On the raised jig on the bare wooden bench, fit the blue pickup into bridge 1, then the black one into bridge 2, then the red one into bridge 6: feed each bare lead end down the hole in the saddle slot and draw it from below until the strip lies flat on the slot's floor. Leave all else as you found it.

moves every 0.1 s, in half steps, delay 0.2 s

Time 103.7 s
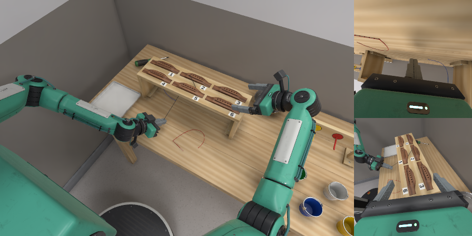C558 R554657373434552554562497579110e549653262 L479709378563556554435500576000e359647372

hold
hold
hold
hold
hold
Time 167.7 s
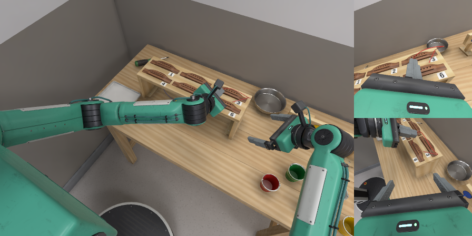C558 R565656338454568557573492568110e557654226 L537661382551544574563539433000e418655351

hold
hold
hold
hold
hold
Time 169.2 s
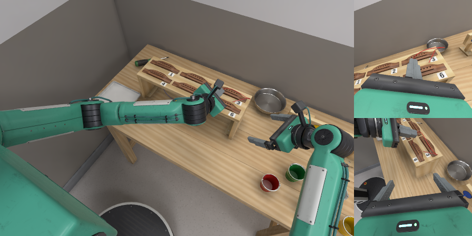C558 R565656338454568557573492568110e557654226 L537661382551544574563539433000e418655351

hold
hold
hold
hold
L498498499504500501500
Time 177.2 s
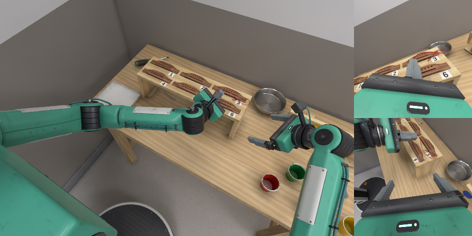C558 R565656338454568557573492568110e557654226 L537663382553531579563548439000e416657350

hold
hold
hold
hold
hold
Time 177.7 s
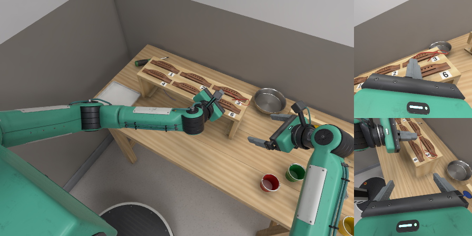C558 R565656338454568557573492568110e557654226 L537663382553531579563548439000e416657350

hold
hold
hold
hold
hold
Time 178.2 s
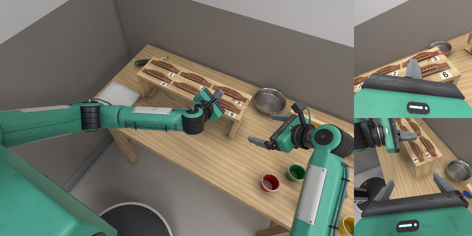C558 R565656338454568557573492568110e557654226 L537663382553531579563548439000e416657350

hold
hold
hold
hold
hold
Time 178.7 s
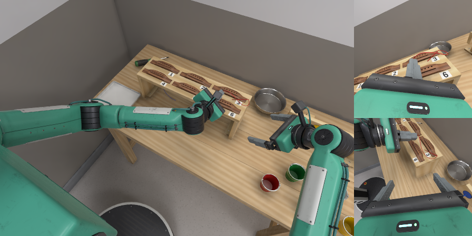C558 R565656338454568557573492568110e557654226 L537663382553531579563548439000e416657350

L496498499501500498500
L495498497503500495500
L493500496504500491500
L493502496503498489500
L493502496504498491500
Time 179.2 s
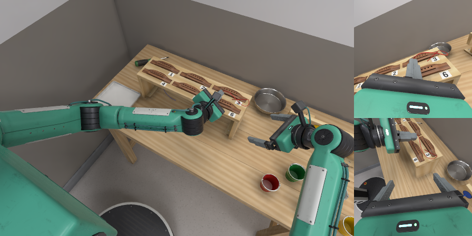C558 R565656338454568557573492568110e557654226 L537663382554527580565546440000e415658350

L493502496504498491500
L493502498504500491500
L493500498503500495500
hold
hold
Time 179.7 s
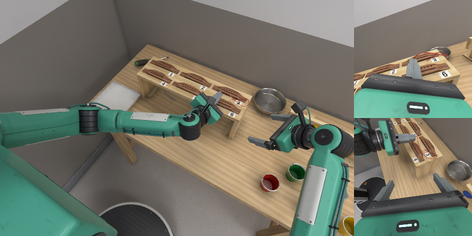C558 R565656338454568557573492568110e557654226 L536664381555521581569543442000e413660349

hold
hold
hold
hold
hold
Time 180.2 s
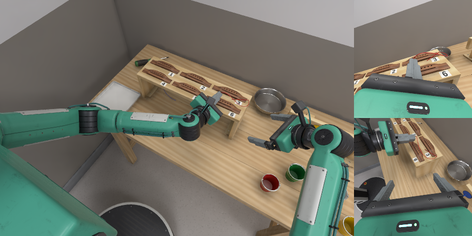C558 R565656338454568557573492568110e557654226 L536664381555521581569543442000e413660348

hold
hold
hold
hold
hold
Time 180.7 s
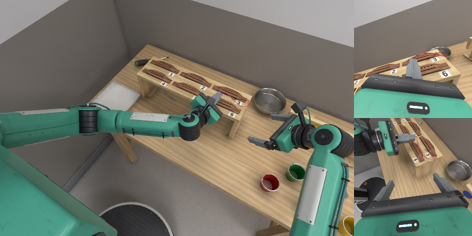C558 R565656338454568557573492568110e557654226 L536664381555521581569543442000e413660348

hold
hold
hold
hold
hold
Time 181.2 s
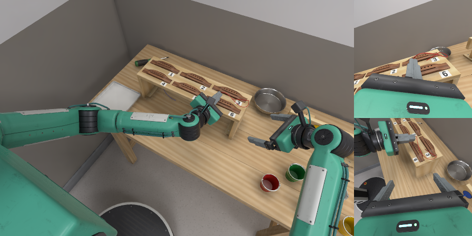C558 R565656338454568557573492568110e557654226 L536664381555521581569543442000e413660348

hold
hold
hold
hold
hold
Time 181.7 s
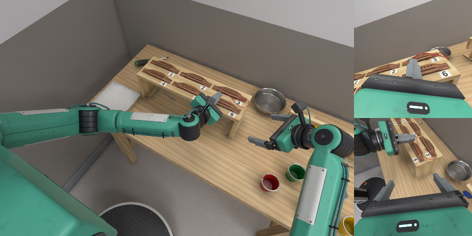C558 R565656338454568557573492568110e557654226 L536664381555521581569543442000e413660348

hold
hold
hold
L496498499501500496500e501496504
L495500497502500493500
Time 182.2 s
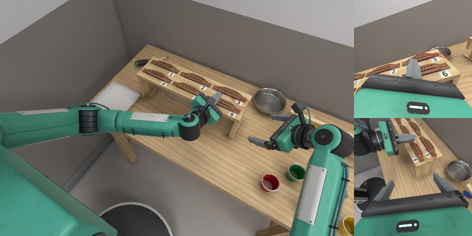C558 R565656338454568557573492568110e557654226 L536664381555521581569543442000e413660348

L493502498505500490500
L493504496508502485500
L493506496508502483500
L493506496507502481500
L493508496503502480500
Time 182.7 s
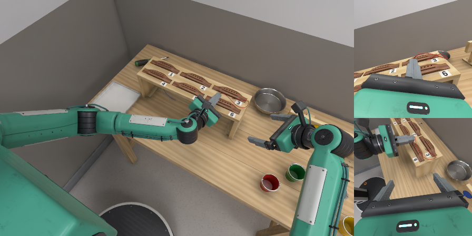C558 R565656338454568557573492568110e557654226 L535665381557512581573539443000e411662348

L491510498497502482500
L492512500491504484500
L494512502489504484500
L494510502490502486500
L494510502490502488500
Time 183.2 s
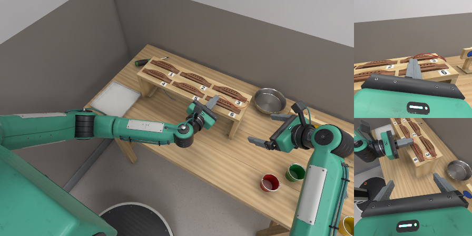C558 R565656338454568557573492568110e557654226 L533669381561504580577523440000e407665346

L496506501493502491500
L496502501e501496504
L498500499498500499500e504494505
L498498499
hold
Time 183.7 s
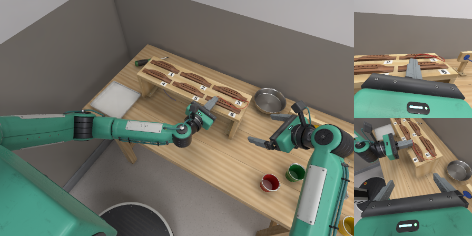C558 R565656338454568557573492568110e557653226 L533671381562504579578514439000e406666346

hold
hold
hold
hold
hold
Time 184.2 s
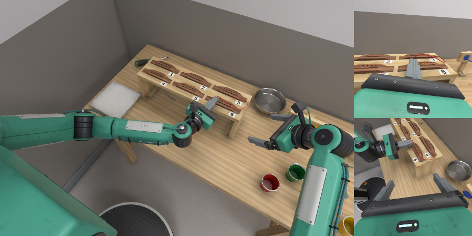C558 R565656338454568557573492568110e557653226 L533671381562505579578514439000e406666346

hold
hold
hold
hold
hold
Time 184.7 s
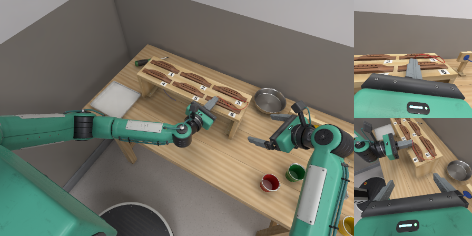C558 R565656338454568557573492568110e557653226 L533671381562505579578514439000e406666346

hold
hold
hold
hold
hold
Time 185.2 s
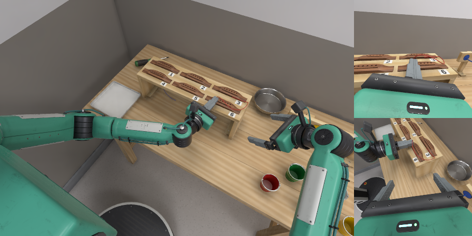C558 R565656338454568557573492568110e557653226 L533671381562505579578514438000e406666346

hold
hold
hold
hold
hold
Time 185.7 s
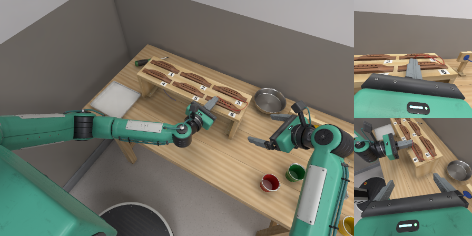C558 R565656338454568557573492568110e557653226 L533671381562505579578514438000e406666346

hold
hold
hold
hold
hold
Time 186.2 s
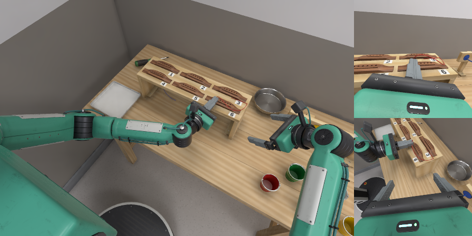C558 R565656338454568557573492568110e557653226 L533671381562505579578514438000e406666346

hold
hold
hold
hold
hold
hold
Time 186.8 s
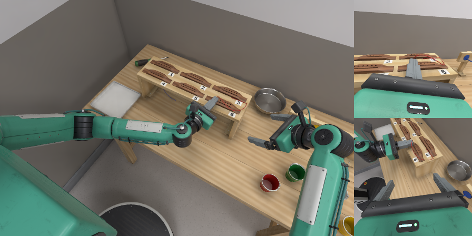C558 R565656338454568557573492568110e557653226 L533671381562505579578514438000e406666346

hold
hold
hold
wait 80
L498498499500500500510
hold
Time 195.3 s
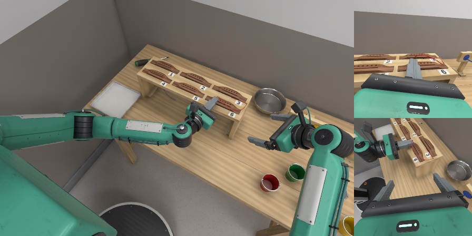C558 R565656338454568557573492568110e557653226 L533671381562505579578514438000e406666346

hold
hold
hold
L493496496
L489496491
L485496484
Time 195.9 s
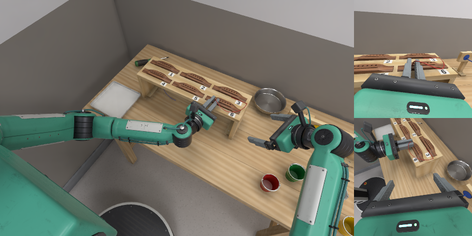C558 R565656338454568557573492568110e557653226 L533671381562505579578514438010e406666346

L481492478
L476488474502500501500
L473484470508502506500
L474480474516504518500
L480480481525506530500e485484529
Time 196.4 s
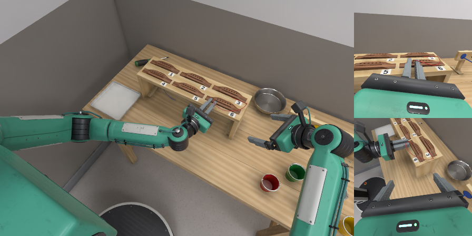C558 R565656338454568557573492568110e557653226 L529670376562505579577515438010e403668345

L488486489539510543500e491472542
L491494492548512551500e492466546
L490500493551510556500e492464546
L490504493554510557508e496462543
L488516493554510559500e497462540
